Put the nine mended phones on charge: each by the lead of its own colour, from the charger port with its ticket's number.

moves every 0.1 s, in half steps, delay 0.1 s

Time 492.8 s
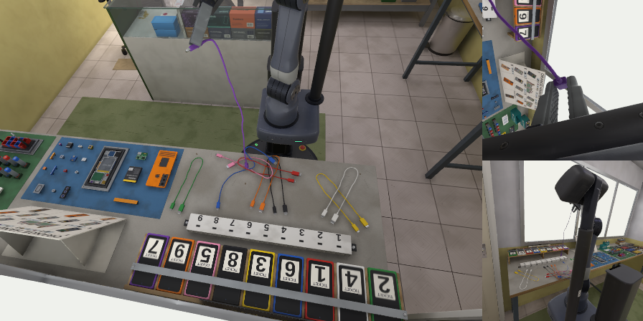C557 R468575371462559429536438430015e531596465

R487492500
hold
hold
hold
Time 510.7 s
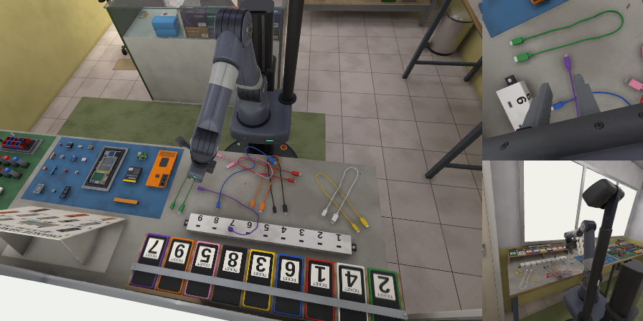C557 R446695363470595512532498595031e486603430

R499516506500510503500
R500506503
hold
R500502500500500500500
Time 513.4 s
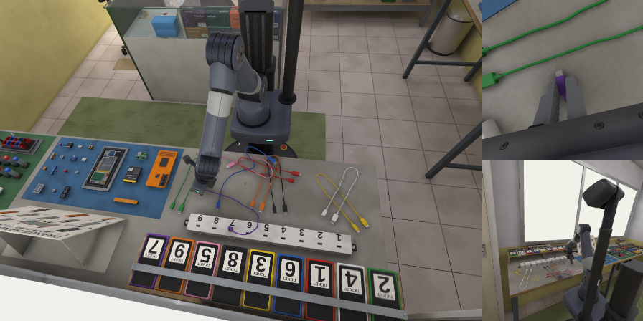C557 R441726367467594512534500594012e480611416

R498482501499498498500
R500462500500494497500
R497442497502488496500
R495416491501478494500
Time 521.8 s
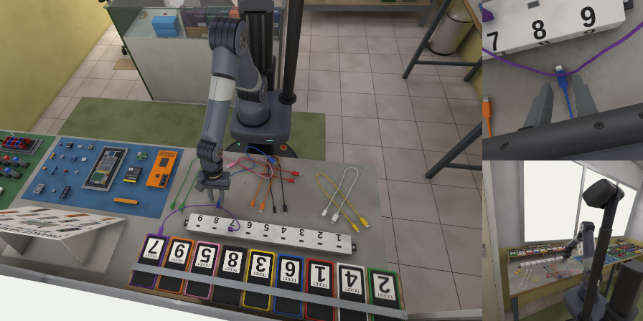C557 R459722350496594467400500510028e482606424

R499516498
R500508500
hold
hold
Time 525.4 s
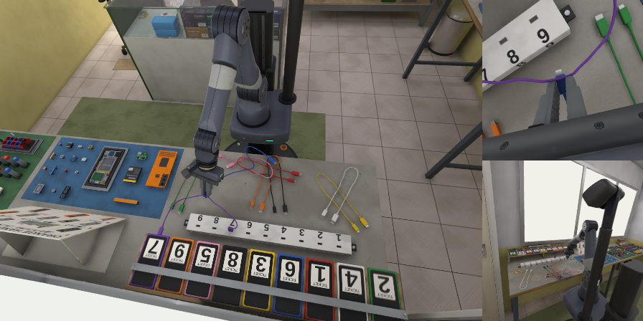C557 R449709353481592467412499547012e484602433

R433410478486534509500
R448406481486522509500
R474398490486508509500
R503394503486496509500
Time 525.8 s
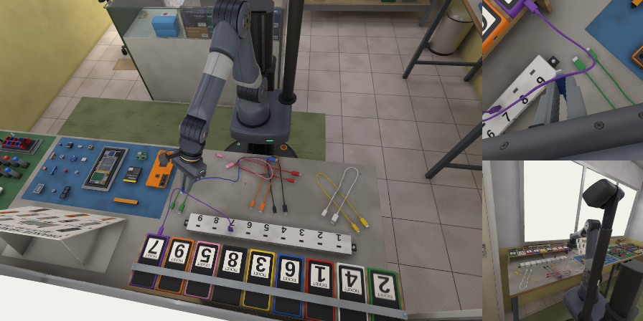C557 R436688348468587463424500565012e485600438

R527386511488486507500
R542386517488480507500
R548384520488478507500
R549382522488478507500
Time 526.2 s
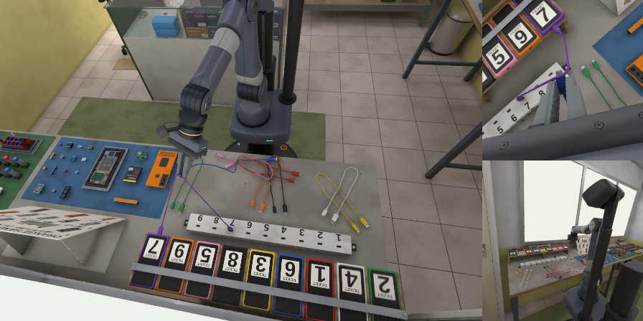C557 R442664351468582452417501556012e492596453

R550384524488478507500
R550388524491478508500
R551388528491478505500
R551392531493478504500
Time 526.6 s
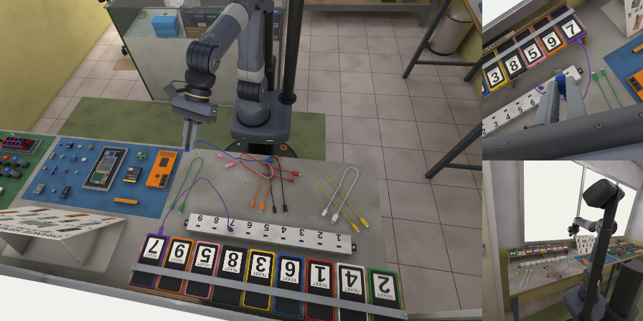C557 R453638356472575441409500542012e498596469

R553390534491476502500
R556390537491476502500
R556394537491478502500
R556394537491478502500
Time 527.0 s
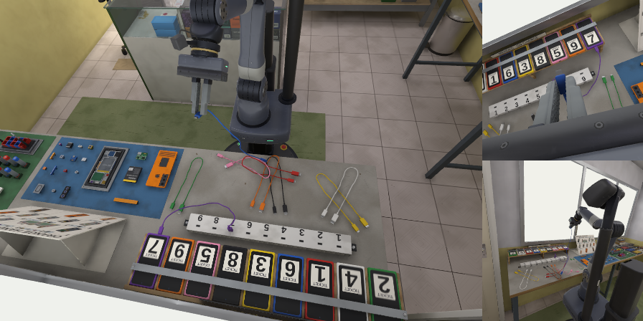C557 R465613364482571432403500526012e502597480

R551400533491480502500
R545412530491482502500
R536432522493486501500
R524454517496490501500
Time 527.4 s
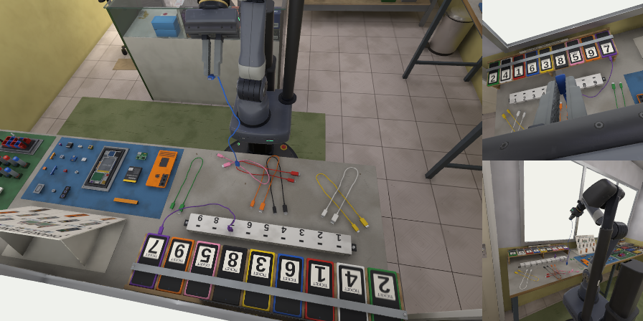C557 R476592371491566425401500512012e502598484

R512476508497494500500
hold
R500502500500500500500
hold
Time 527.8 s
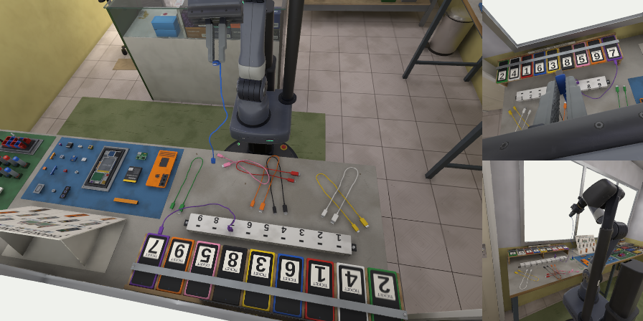C557 R479587372494565424400500508012e502598484

hold
R497502500
hold
hold
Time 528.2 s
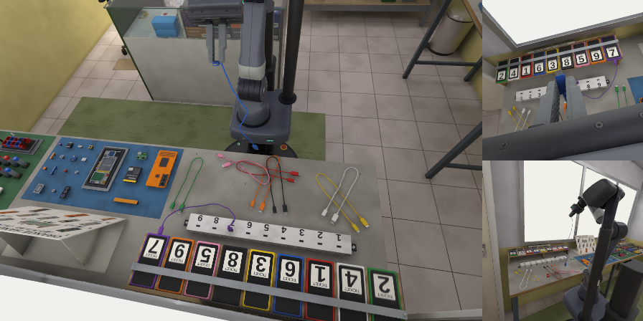C557 R479587372493565424400500508012e502598484

hold
hold
hold
hold
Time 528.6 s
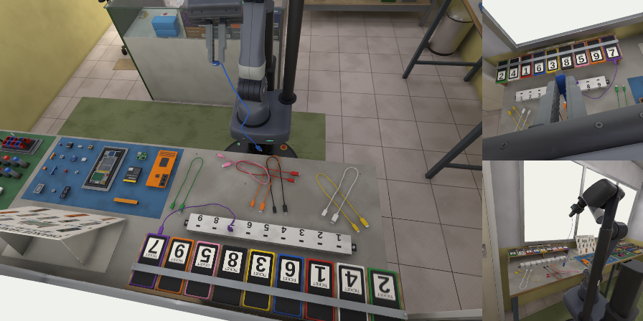C557 R479587372493565424400500508012e502598484

hold
hold
hold
hold
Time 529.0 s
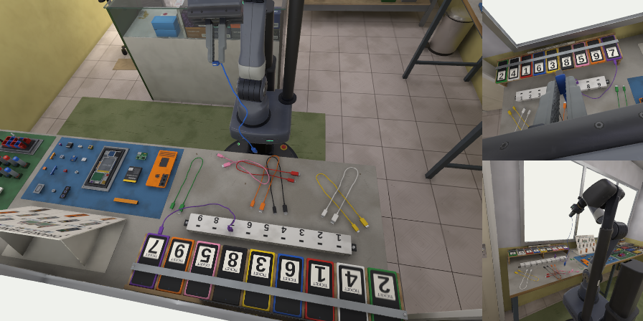C557 R479587372493565424400500508012e502598484

hold
hold
hold
hold
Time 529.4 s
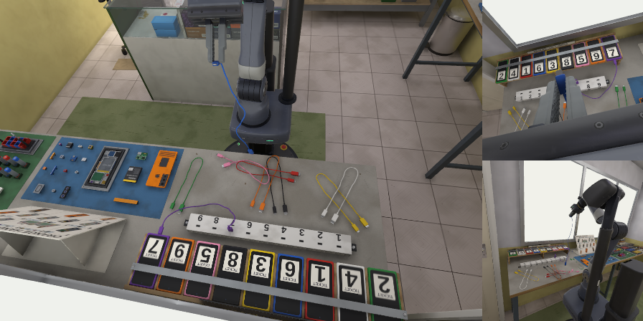C557 R479587372493565424400500508012e502598484

hold
hold
hold
hold
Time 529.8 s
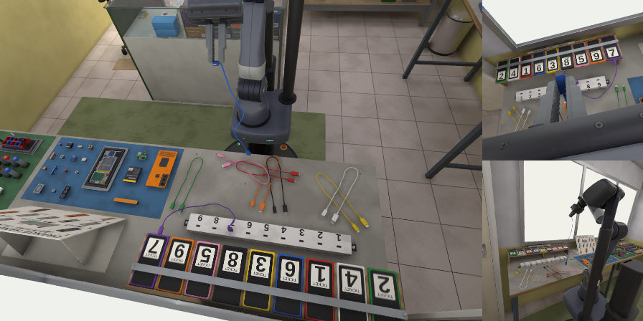C557 R479587372493565424400500508012e502598484

hold
hold
hold
hold
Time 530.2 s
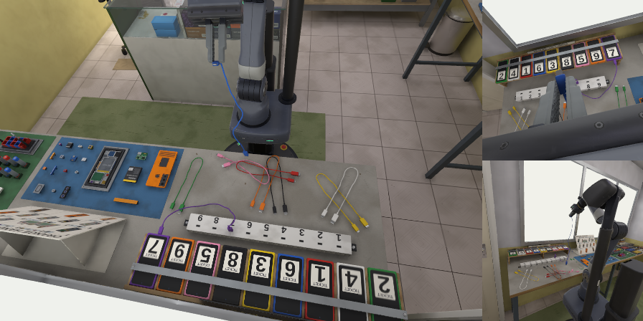C557 R479587372493565424400500508012e502598484

hold
hold
hold
hold
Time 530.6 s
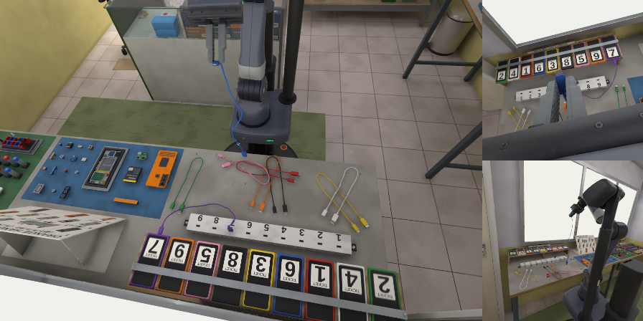C557 R479587372493565424400500508012e502598484

R497504497
R496506493
R493510488500498500500
R490514485
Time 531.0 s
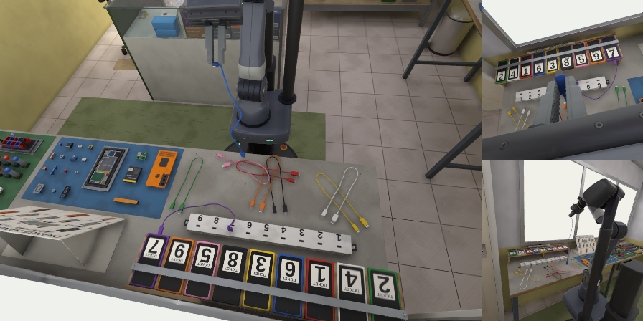C557 R478588371493565424400499508012e502598483

R488518479497498500500
R488520476497496500500
R488522476
R485520476498498501500
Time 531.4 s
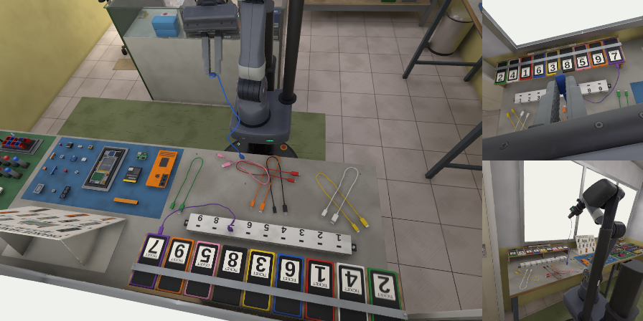C557 R476591367495564423400500506012e502598481

R485520476497496500500
R488520476
R488518476498498501500
R487520477498496501500
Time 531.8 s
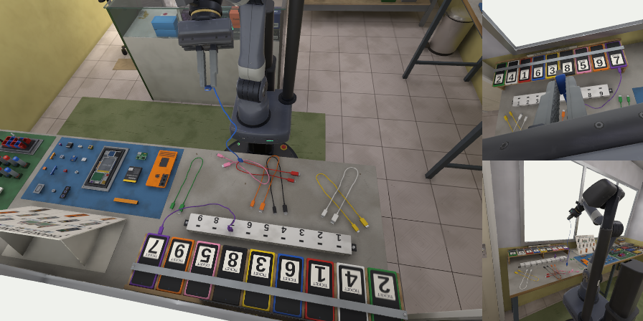C557 R474595361497563422400500504012e502597478

R487524477
R490530475499498498500
R496540470500498500500
R502552465503498500500
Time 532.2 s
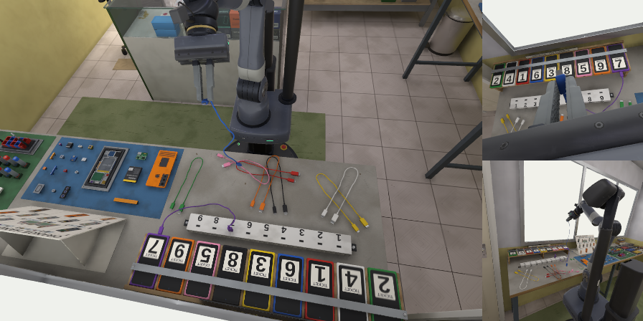C557 R471601356499562422400500501012e501597475

R511564450504500499500
R519570435507502499500
R529574419512502498500
R536576411512502498500
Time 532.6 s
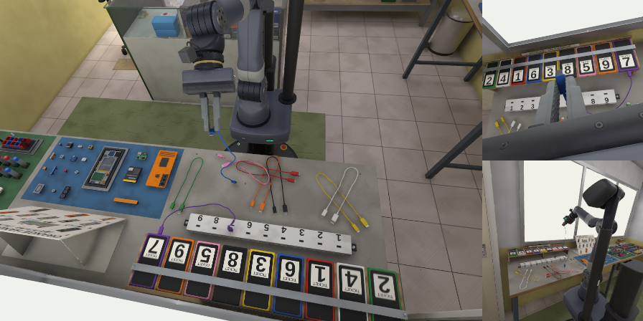C557 R475615343499566425400500502012e498596469

R542584412514504499500
R547588415516504497500
R552594421517504499500
R554598430519506498500
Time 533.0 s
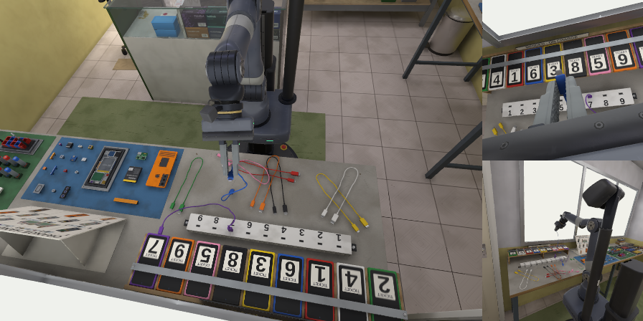C557 R484633324498574433400501504012e495597450

R561602442522506498500
R564600455522506498500
R573604469523506499500
R577606481524508498500
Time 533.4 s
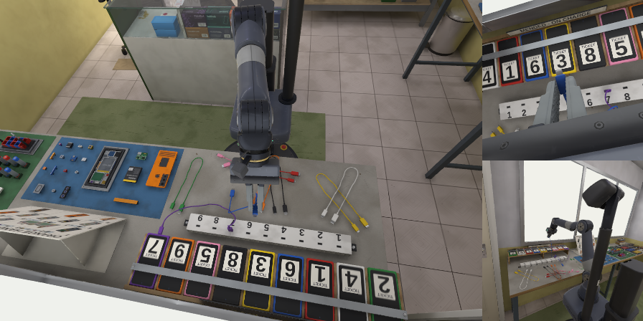C557 R498655312495584446400501510012e497602431

R577604494523508499500
R578606504520506499500
R570602507517504499500
R555596504513504500500
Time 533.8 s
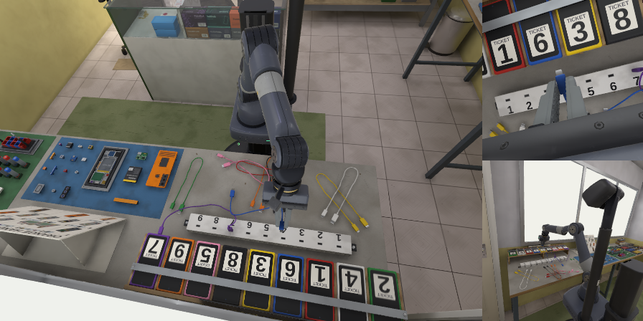C557 R515678311493592461401499515012e504609417

R532586489507502499500
R517580476504500499500
R502566470
R496546473
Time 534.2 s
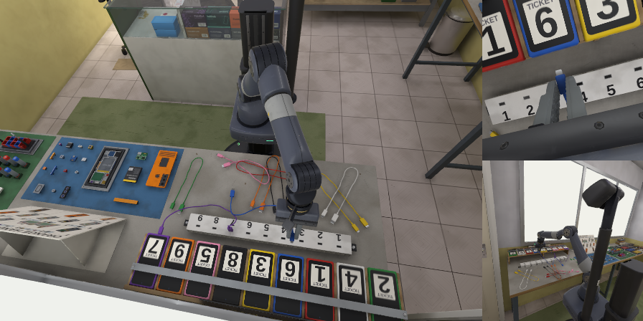C557 R522696307492594467401498516012e509616408

R494528479
R495514488
R497506497
hold
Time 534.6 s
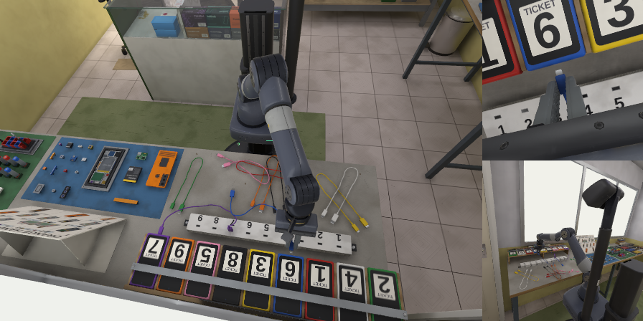C557 R521702303493594467401498516012e510621402

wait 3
R498500504
R498498504
hold
R497500503
hold
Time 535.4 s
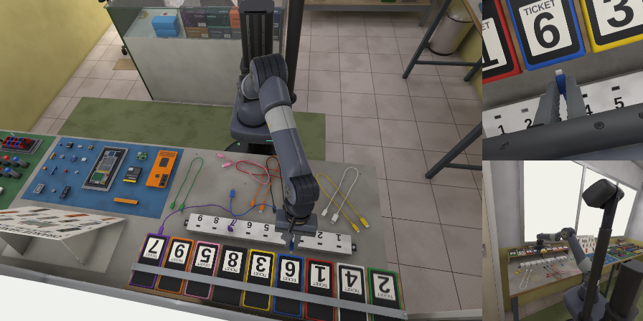C557 R521702303493594467401498516012e510621402

hold
R497500497
R498500491
R498500491
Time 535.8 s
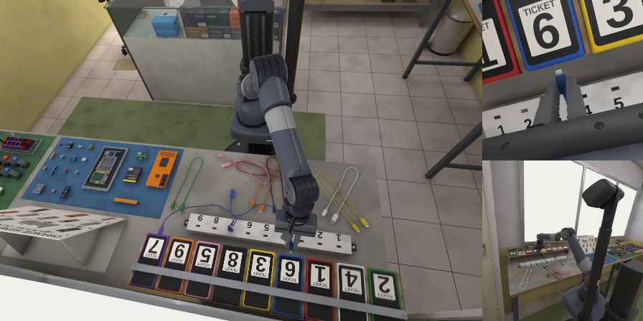C557 R521702303493594466401498516012e509621402

R498498494
R498500494
R497500490
R495502488
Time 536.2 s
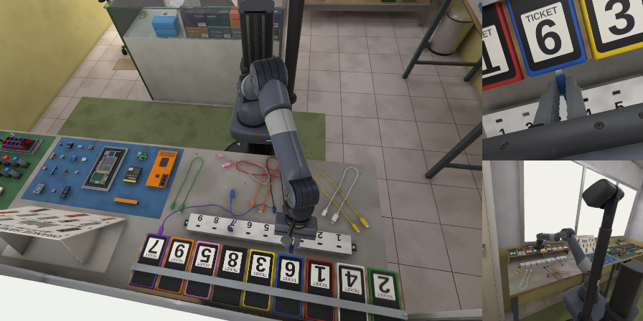C557 R521702301493594467401498516012e510623400

R496502485
R496504485
R496504485
hold
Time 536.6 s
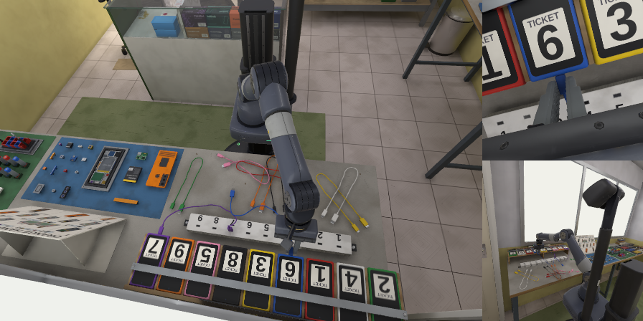C557 R521702299493594468401498516012e510625399

hold
R496502493
R497502497494500499516
R497502500
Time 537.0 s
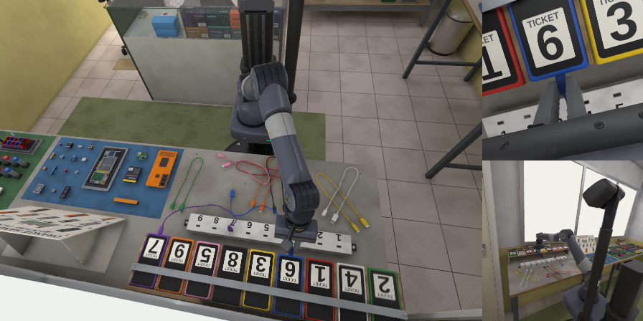C557 R521702299493595468401498516012e510625398

hold
hold
R500496503
R501488507
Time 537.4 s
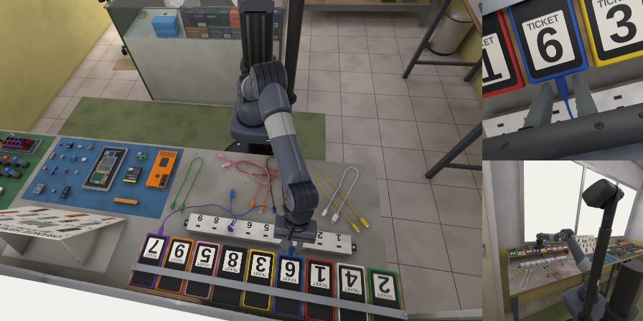C557 R520702299493594467401498516028e509624399

R500476513
R502458522
R504446527
R504452527
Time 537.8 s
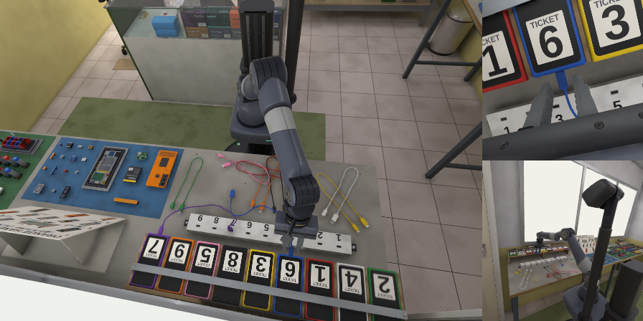C557 R521697301493594466401498516028e509621402

R501468520
R499484511
hold
hold
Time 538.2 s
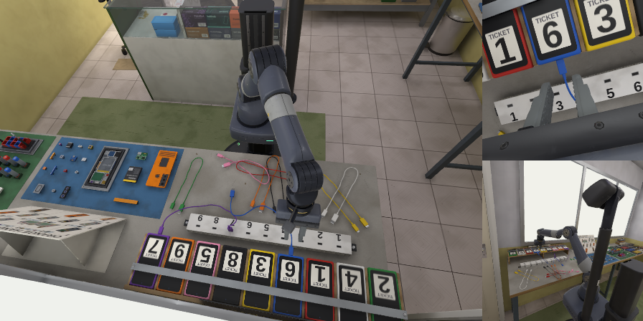C557 R522689305493594466401498516028e509617407

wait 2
B500499500
B500491500
B499476500
B499461501
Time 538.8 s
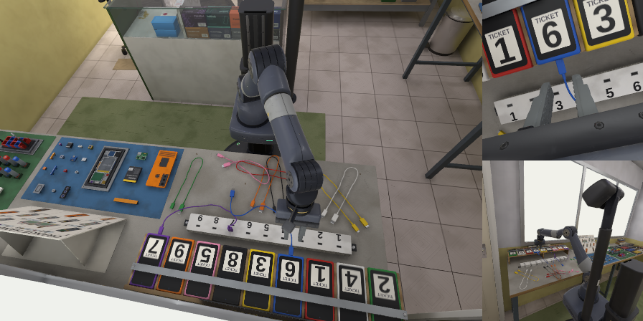C557 R521689305493594466401498516028e508617407

B499452501
B499451501
B499456500
B499468500
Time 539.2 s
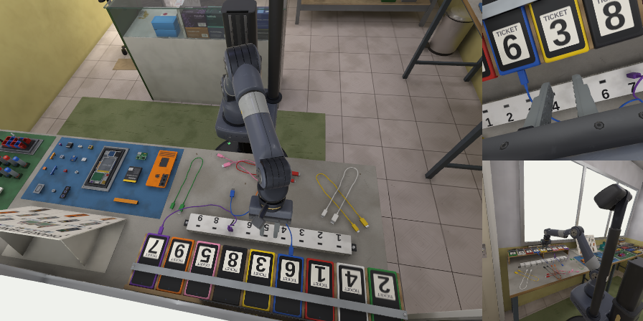C557 R502689308493594466401499516028e489617410

B500485500
hold
hold
hold
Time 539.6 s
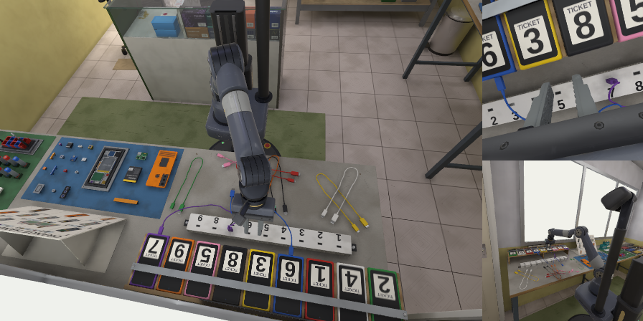C557 R494689310493594466401499516028e481617411

hold
R490500513506500498500
R482502525515502496500
R470500545529504492500
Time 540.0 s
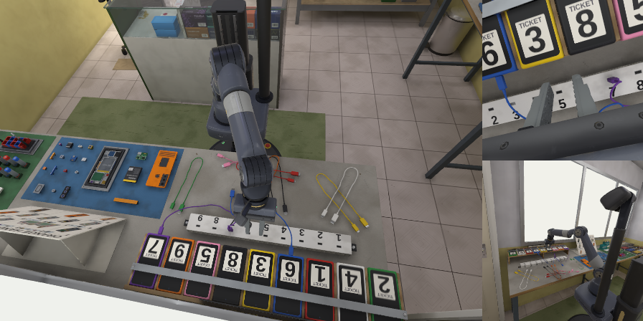C557 R494689310494594468401499516028e481617411

R459502564542504489503
R445502581554506487500
R436502596561506486500
R435510600563506485500
